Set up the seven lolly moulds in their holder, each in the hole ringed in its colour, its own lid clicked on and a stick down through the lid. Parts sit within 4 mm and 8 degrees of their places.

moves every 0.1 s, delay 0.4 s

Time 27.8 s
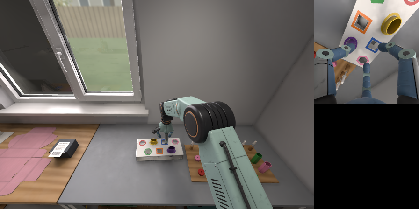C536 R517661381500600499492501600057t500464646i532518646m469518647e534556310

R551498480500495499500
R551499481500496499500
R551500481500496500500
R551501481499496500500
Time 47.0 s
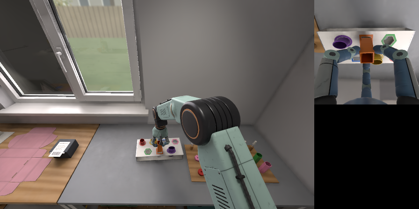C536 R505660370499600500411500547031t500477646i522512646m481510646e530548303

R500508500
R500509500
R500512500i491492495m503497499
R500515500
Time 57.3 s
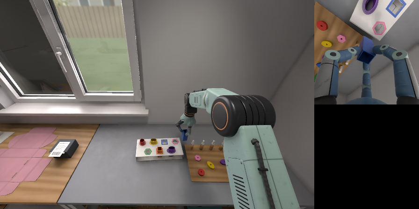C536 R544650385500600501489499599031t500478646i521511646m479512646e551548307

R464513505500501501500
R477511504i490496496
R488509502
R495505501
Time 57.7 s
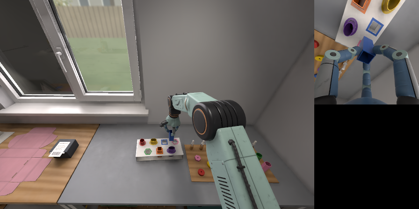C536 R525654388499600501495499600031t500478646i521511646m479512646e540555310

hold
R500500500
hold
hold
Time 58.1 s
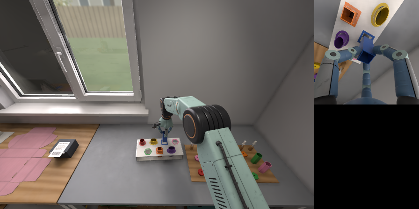C536 R514660390499600501496499600031t500478646i521511646m479512646e535561313

R501503500
R501507500
R501508500
R501507500
R500507499
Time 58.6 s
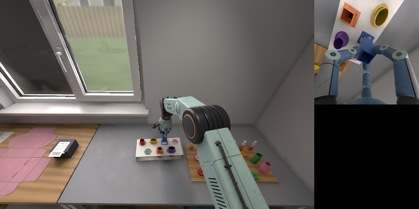C536 R514660390499600501496499600031t500478646i521512646m479512646e534561313

R500509499
R500512500
R500515500
R500518500
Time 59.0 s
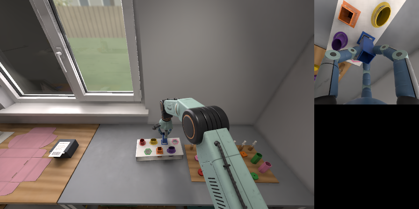C536 R514663390499600501496499600031t500478646i521512646m479512646e534562314

R500520500
R500519500
R500516500
R501512500
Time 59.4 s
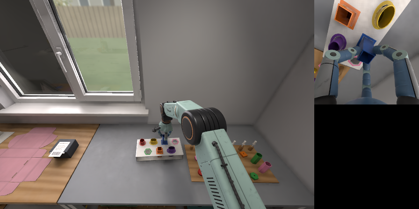C536 R514669390499600501496499600031t500478646i521512646m479512646e534565315

R501508500
hold
hold
hold
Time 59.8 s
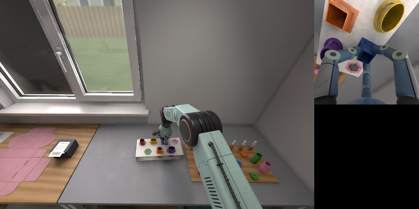C536 R514677390499600501496499600031t500478646i521511646m479512646e534570317

R500501500t500503499i495498498m505498498
R500500500t500501500i499500500m500500501
R500499500t500498500i502501500m498501500
R500496500t500496500i503502500m497502500
R500492500t500489500i509505500m491505500
R501487500t500489500i508505500m492505500
R506483499
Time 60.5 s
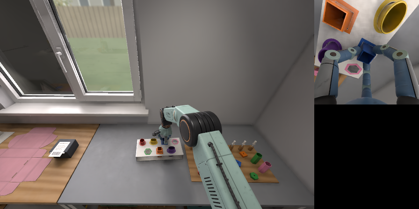C536 R514677390498600501496499600032t500477646i522512646m478512646e534570317

R514480497500499500500t500497500
R527480495500498500500t500499501i501501501
R539483492499497500500
R547486490499495500500
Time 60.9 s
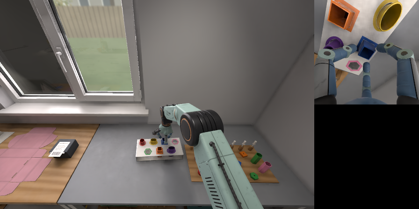C536 R514674390499600501496499600049t500468646i528516646m472516646e534568316

R551489489500493500500m500500501
R552492489500493500500
R552494489500492499500
R552496489499492499500
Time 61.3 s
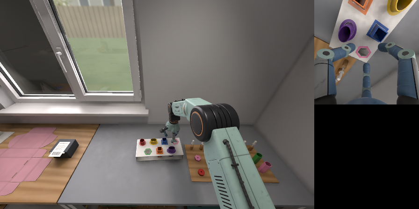C536 R528665387498600501492499600056t500464647i531518647m469518646e540560313

R553497489499492499500
R554497489500492499500
R553498489500492500500
R552498489500492500500
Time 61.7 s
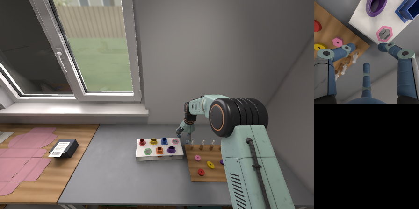C536 R548662383498600501482498598056t500464647i531518647m469518647e551552310

R552499489500492499500
R552500489500492499500
R552501489500492499500
R552501489500492499500
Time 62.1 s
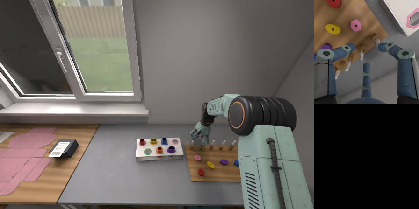C536 R574661378498600501469499595056t500464647i531518647m469518647e562549307

R553501489500491500500
R553502489500492500500
R553502489500492499500
R553503489499492499500
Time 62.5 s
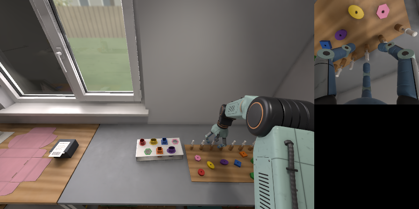C536 R597661373499600501457499590056t500464647i531518647m469518647e573549305

R552503489500492499500
R552505489500492499500
R552505489500492499500
R552506489500493499500
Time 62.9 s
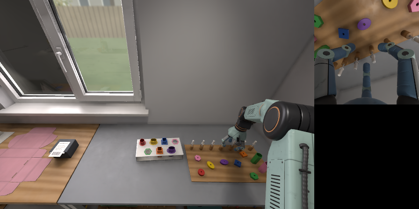C536 R620662368499600500446499584056t500464647i531518647m469518647e585552303

R551506490500494499500
R545507491500496500500
R538508492500497500500
R526509494
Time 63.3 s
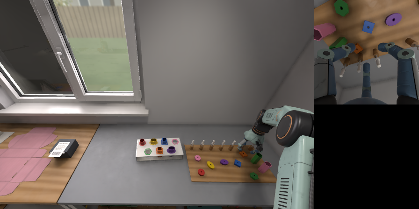C536 R643663363500600500436500577056t500464647i531518647m469518647e597559301

R514507497
R506504499
hold
hold
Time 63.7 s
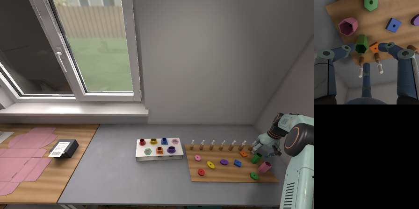C536 R661667359499600500431500573056t500464647i531518647m469518647e608569300

hold
R500505500t500506500i495497500m505497500
R501510500
R501514500t500506500i495497500m505497500
R500516500t500506500i495497500m505497500
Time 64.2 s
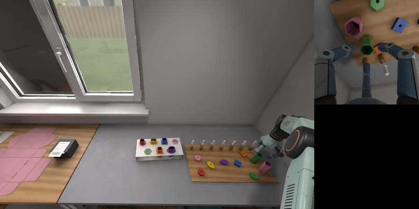C536 R664668359500600500431500573056t500464647i531518647m469518647e610572300

R499514500t500506500i495497500m505497500
R500509500t500506500i495497500m505497500
R500504500t500506500i495497500m505497500
Rt500506500i495497500m505497500
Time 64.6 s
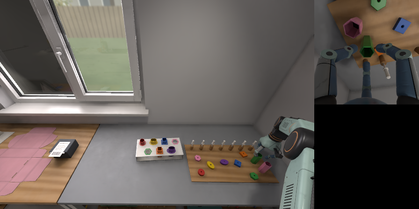C536 R664672359500600500431500573045t500470647i527515647m474515647e611575300

Rt500503500i498499500m501499500
Rt500503498i495497497m505497497
Rt500507496i491495495m510494495
Rt500509496i489494495m512493494
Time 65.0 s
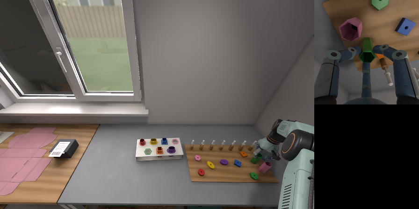C536 R664676359500600500431500573031t500478647i521512647m479512647e611577301

hold
Rm511494495
R500499500
R498495501
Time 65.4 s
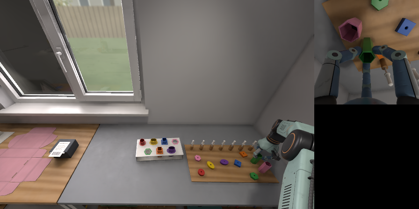C536 R664676359500600500431500573028t500479646i519511646m480511647e611577301

R494489501
R483483501
R471479501
R459477503500499500500
R452479503500498500500
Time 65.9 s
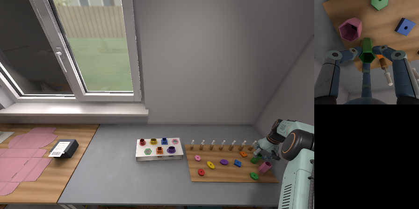C536 R664676359500600500431500573027t500480646i519511646m481511647e611576301

R449482503500497500500
R449484503499497501500
R447485504499497501500
R447486504500497501500
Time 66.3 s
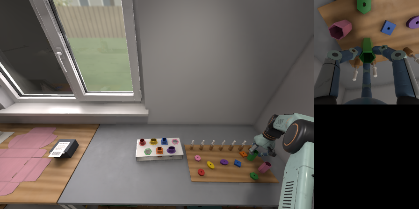C536 R652667360500600500431500572027t500480646i519511646m481511647e603564300

R447487503500496501500
R447488503499496501500
R447489504499497501500
R446490504500497501500
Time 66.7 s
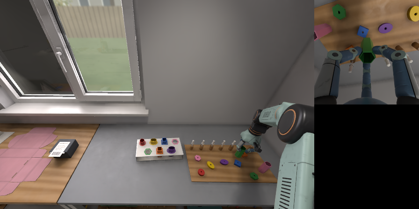C536 R629660361500600500428500569027t500480646i519511646m481511647e590551299

R447491503500497500500
R446491503500497500500
R446492504500496501500
R446493504499496501500
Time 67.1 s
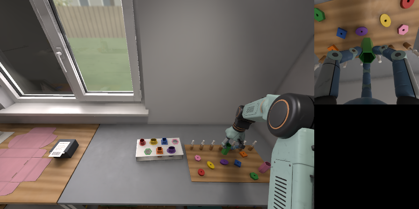C536 R606655362500600500425500566027t500480646i519511646m481511647e578542298

R446494503499497501500
R446494503500497501500
R446494503500497501500
R446495504500497501500
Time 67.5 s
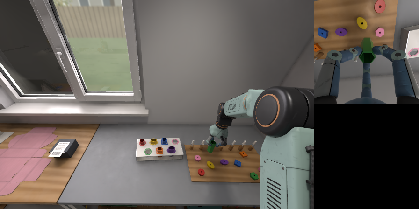C536 R583651364500600500421500562027t500480646i519511646m481511647e567537296

R446496504500496501500
R446497503500496501500
R446498504500497501500
R446499504500497500500
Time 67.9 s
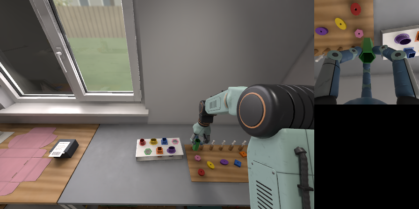C536 R559648365500600500419500558027t500480646i519511646m481511647e556535295

R445500504500497500500
R446502503500497501500
R446504503500496501500
R447506504500496501500
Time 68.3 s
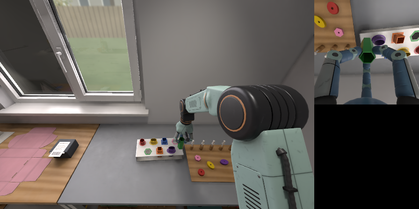C536 R535647367499600500416499554027t500480646i519511646m481511647e546536296

R447510504
R449514503500498501500
R457519503
R468523502
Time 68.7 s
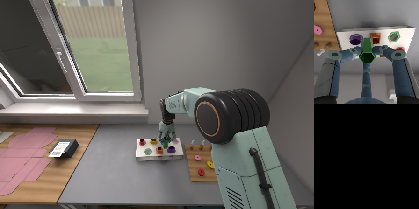C536 R511648368500600500413500549027t500480646i519511646m481511647e535540298

R482520501
R492514501
R498507500
hold
